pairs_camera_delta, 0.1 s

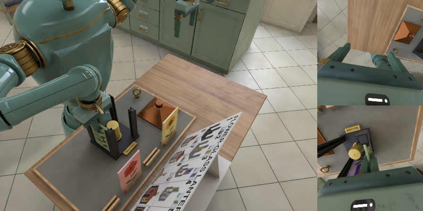R -200 74 729, -2 67 74, -59 59 -55, 5. L 109 -323 911, -2 67 74, -57 60 -56, 110. Base. Camera 743, 2 -67 -74

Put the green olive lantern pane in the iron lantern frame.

R: position x=+1 y=+3 z=+4 rotation rx=-0.2 ry=+0.1 rz=-0.2 grip=-5 | L: position x=+0 y=+0 z=+1 | base forward=+0 left=+0 turn_left=+0.0
